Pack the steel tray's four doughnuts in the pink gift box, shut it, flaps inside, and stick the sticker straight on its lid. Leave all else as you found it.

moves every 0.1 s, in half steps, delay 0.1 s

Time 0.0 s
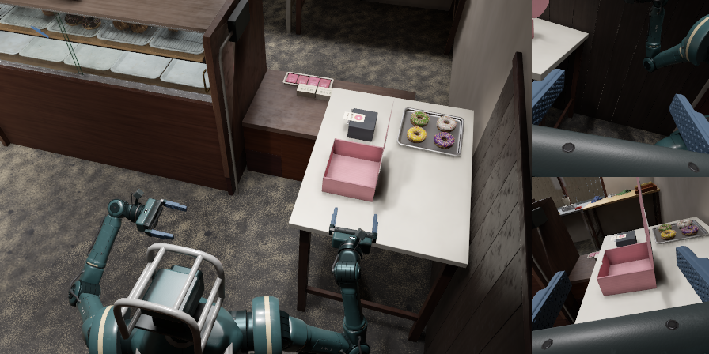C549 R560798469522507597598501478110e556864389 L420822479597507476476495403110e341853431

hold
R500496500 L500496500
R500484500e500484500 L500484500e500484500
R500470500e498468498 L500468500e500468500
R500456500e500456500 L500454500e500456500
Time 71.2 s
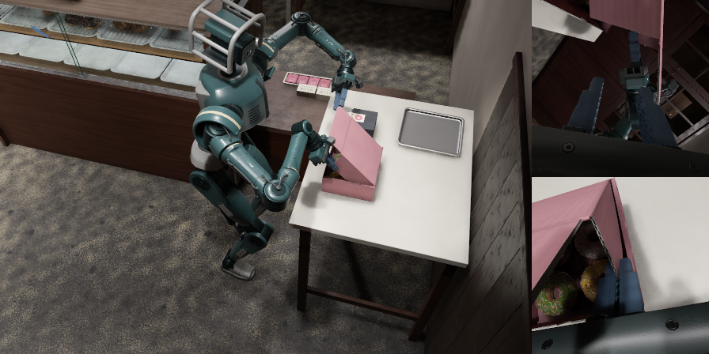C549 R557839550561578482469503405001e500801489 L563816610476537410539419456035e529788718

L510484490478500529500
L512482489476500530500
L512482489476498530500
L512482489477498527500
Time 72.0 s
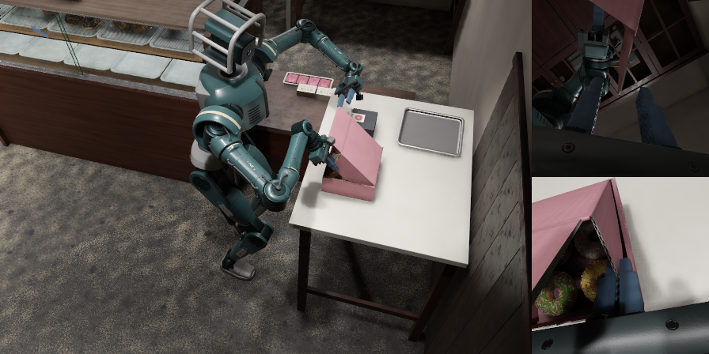C549 R557839550561577482469503405001e500801489 L567809606471500404567429479035e534794714

L500500500
hold
L500500498500500500497
L497498486
L494496473500500500497
L489498459
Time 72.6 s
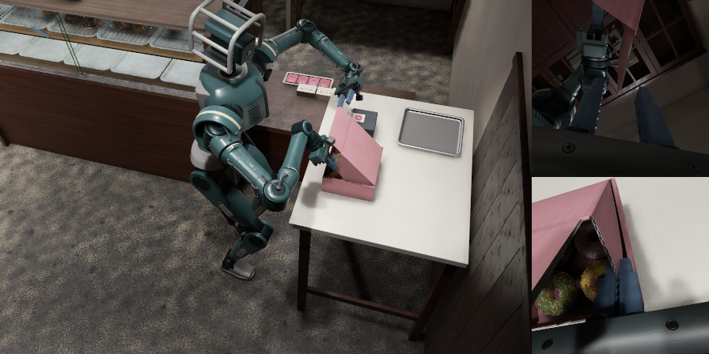C549 R557839550561577482469503405001e500801489 L567809605471500404567429480032e534795713

L486500454500500500497
L488500462
R502500500500500500519 L492500473500500500497
L497500486
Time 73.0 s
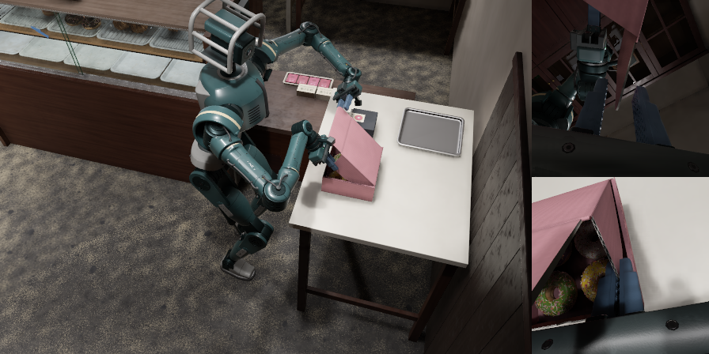C549 R557839550561577482469503405001e500801489 L564809597470500404567429479027e538796710

R498496502 L499500496500500500497
R485480505
R471464508 L500500500500500500497
R460450504498496502500 L500500500
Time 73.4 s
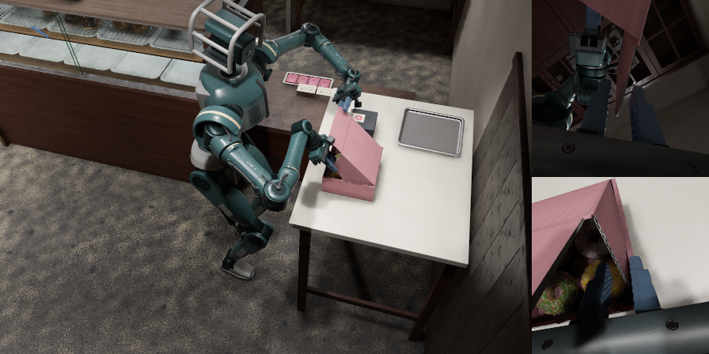C549 R555836551561577482469503405020e500799489 L564809595471500404567429479018e538796709

R459446499497490505500 L500500500500500498497
R470456482493482508500 L498502500498500492500
R481474467490474510500 L494506501495500485497
R487482458488470513500 L492512502493500475500
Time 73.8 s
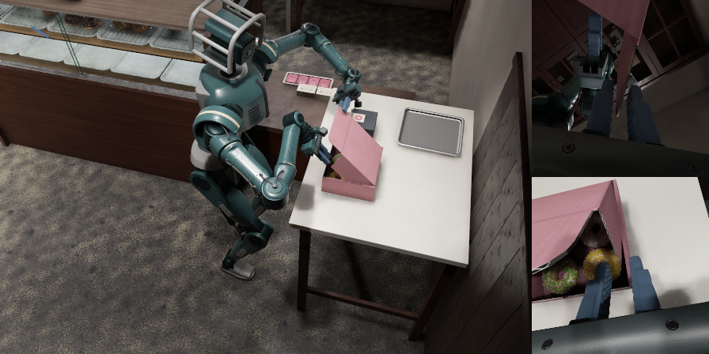C549 R548827550560579485476499403020e498795486 L564809595470500404565427480015e538796709

R488484455488468513500 L491516504489500468497
R489482457488468511500 L489518504488500464500
R489482459486468511500 L489518504488500464497
R493476467486468513500 L491518504488500464500
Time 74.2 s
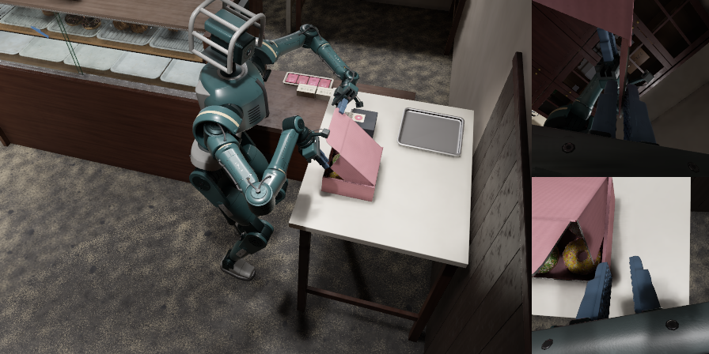C549 R545823540555583491502489401020e484789477 L561812596470500404545412486005e537799710

R498470474488468513500 L493518504488500464500
R505462485488468513500 L493518504488500464500e497504503
R507462492488470511540 L494520501488500462497e498506500
R510470500488474511540 L496520501488500462500
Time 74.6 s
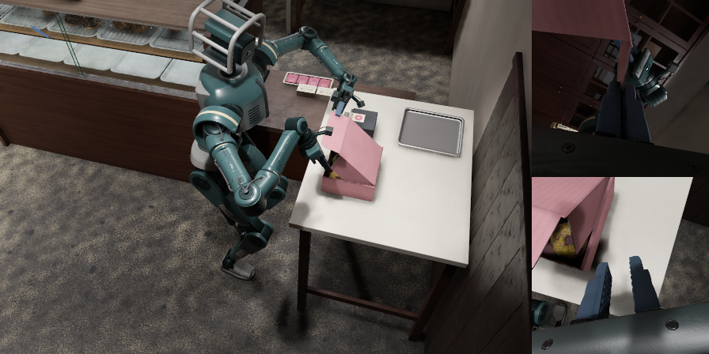C549 R545816535549587496526481405020e481785475 L559816596471500404521402494001e536801711

R513482505490478508540 L496520501488500462500
R514490509491478508540 L496518501488500462500
R514492509491478508540 L498518500488500464500
R515490511491478508540e521482512 L500518500488500464500
